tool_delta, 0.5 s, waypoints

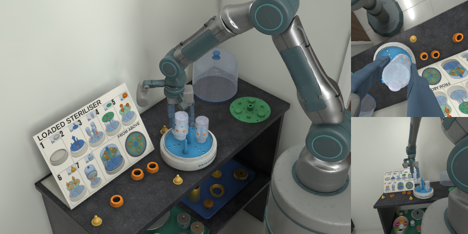R -12 1077 1219, -1 100 0, -99 -1 -10, 46. Base. Camera 2101, -1 65 76, 100 1 0

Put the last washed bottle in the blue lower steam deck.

R482483516501499508498 B500500500
